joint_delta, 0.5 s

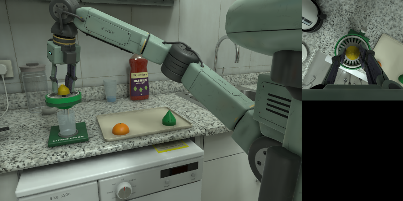R joints -13 115 -76 60 -87 100 42, 695 462 1092, 27 18 -95, 54 -84 0, 38. Torso joints 592. Base. Camera -61 359 1241, 93 -25 -28, -27 -96 -1

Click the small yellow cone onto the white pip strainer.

R508471502526482487512491 B500500500
